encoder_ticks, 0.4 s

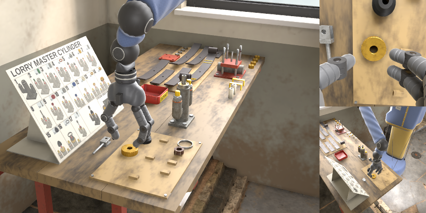R joints 102 3 -119 70 -68 21 -2, 891 75 62, -1 -2 -100, -94 35 0, 53, tips 0 -40 176, 15 36 178, -15 36 178. Torso joints 685. Base. Camera 775 1106 629, 2 -91 -41, -100 -3 2
3207,2083,691,2844,1275,2282,2030,53,0,-40,176,15,36,178,-15,36,178,685,0,0,2048

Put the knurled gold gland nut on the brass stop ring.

3204,2075,691,2833,1277,2281,2028,55,0,-39,176,15,39,178,-15,38,178,685,0,0,2048
